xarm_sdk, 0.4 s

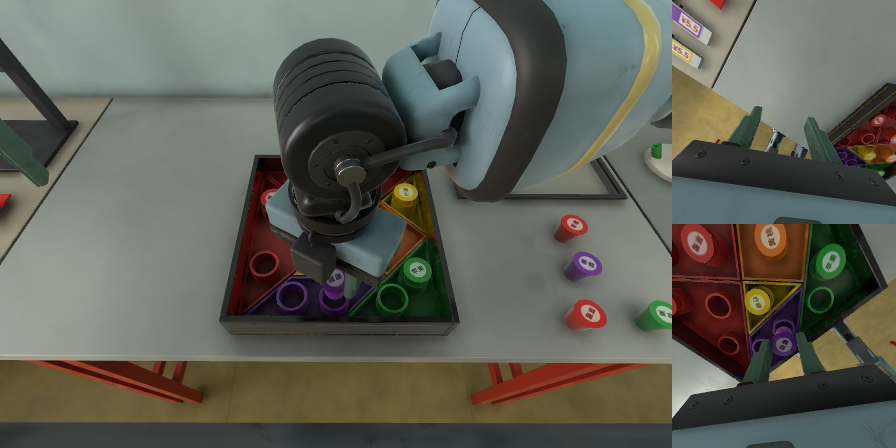R 371 2 86, 0 0 -100, -50 -87 0, 34. L 429 342 178, 0 -1 -100, 42 -91 1, 60. Base. Head 0 55. Camera 212 0 415, 58 0 -82, 0 -100 0
right.set_servo_cartesian([370.8, 2.1, 86.1, -180.0, 0.3, -29.8])
right.set_gripper_position(264)
left.set_servo_cartesian([429.4, 341.9, 177.6, 179.7, 0.3, 24.5])
left.set_gripper_position(464)
base.move(0.0, 0.0, 0.0)
head.move(0.1, 54.9)

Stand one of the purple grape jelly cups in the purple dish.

right.set_servo_cartesian([370.5, 2.6, 79.1, -179.7, 0.4, -29.8])
right.set_gripper_position(246)
left.set_servo_cartesian([429.3, 341.7, 177.5, 179.7, 0.3, 24.5])
head.move(0.0, 54.8)
